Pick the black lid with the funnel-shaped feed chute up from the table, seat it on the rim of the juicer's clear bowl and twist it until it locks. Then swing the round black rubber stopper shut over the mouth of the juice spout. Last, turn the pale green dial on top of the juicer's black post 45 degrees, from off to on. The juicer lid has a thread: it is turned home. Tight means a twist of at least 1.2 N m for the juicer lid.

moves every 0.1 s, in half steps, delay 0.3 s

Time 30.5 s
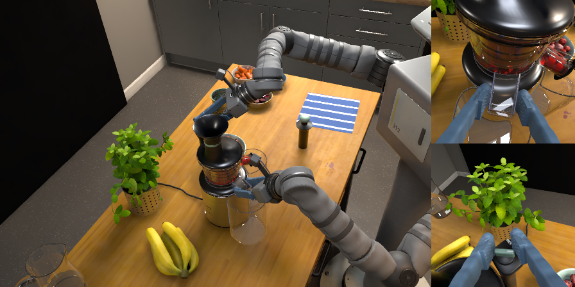C543 R467697482417555498498500600022e540677564 L499731448449564557575501566036e591739378

R549418544500500500517e550412546 L546410450500500500526
R564416562e555420561 L547396448
R571420566501500498509e554438565 L546392450500500500505
R563434557 L539406458
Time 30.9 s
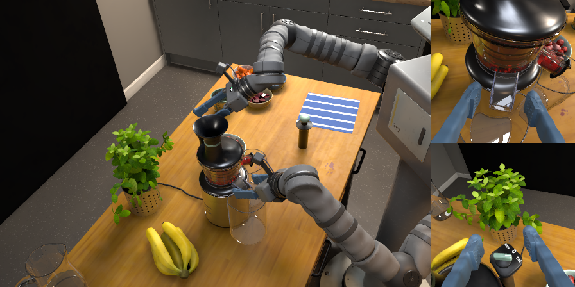C543 R468691484417555498498500600057e543669565 L501726445449564557575501566065e592736375

R550450544501500498500 L530426468
R532470525 L517456482
L508480490
R503498503
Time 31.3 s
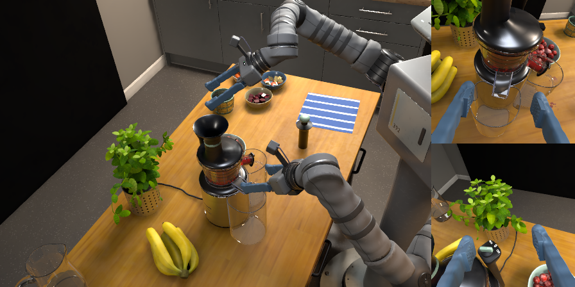C543 R479677494417555498498500600080e552658576 L509708436448564557575502566080e593726368

hold
hold
hold
hold
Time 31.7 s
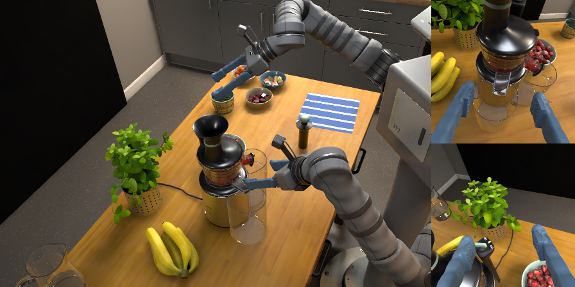C543 R483673498417555498498500600080e554656579 L511702434449564557575501566080e593722366

hold
hold
hold
hold
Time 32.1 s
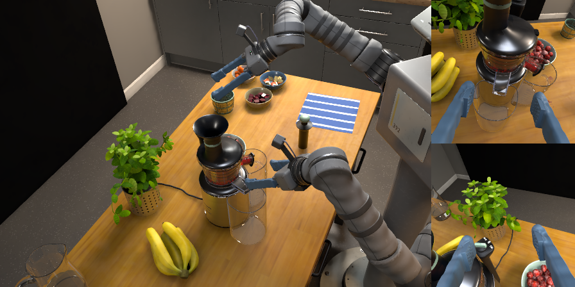C543 R483673498417556498498500600080e554656579 L511702434449564557575501566080e593722366

hold
hold
hold
hold
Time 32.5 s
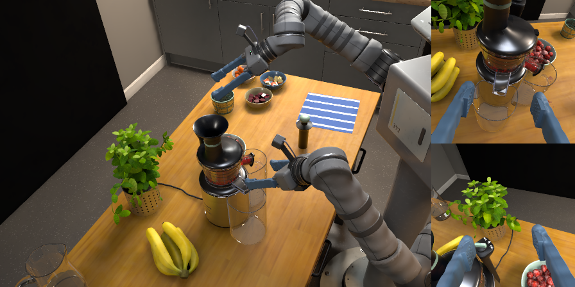C543 R483673498417556498498500600080e554656579 L511702434449564557575501566080e593722366

done
